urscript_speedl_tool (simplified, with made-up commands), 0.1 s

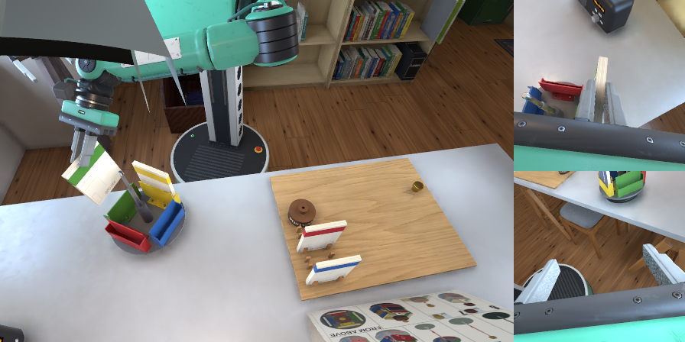R -623 533 775, 68 51 -52, -62 4 -78, 110. L -378 503 392, -27 67 -69, -93 1 38, 12. Base. Camera 790, 3 80 59, 100 -3 0

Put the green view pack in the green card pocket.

right: speedl(in_tool([0.000, 0.000, 0.000, 0.00, 0.00, 0.00]), a=5)
right: rq_move(0)
left: speedl(in_tool([-0.053, -0.035, 0.023, -0.12, 0.01, 0.00]), a=5)
left: rq_move(255)
set_base([0.000, 0.000, 0.00])
